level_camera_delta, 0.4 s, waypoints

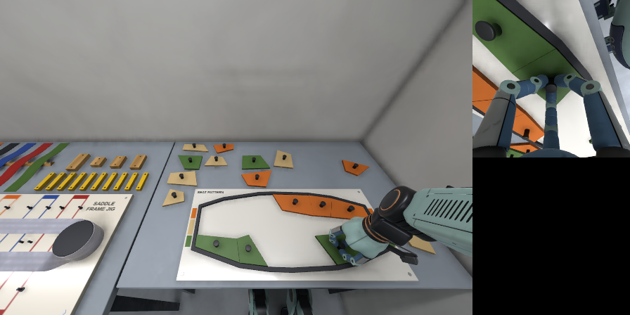R 320 531 139, -3 100 4, -90 -1 -43, 12, tips 0 -14 146, 12 7 146, -12 7 147. Base. Head 0 46. Camera 562, 0 72 70, 100 0 0

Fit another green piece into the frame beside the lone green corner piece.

R500500500499500500521t500490500i509505500m490506499 B500500500
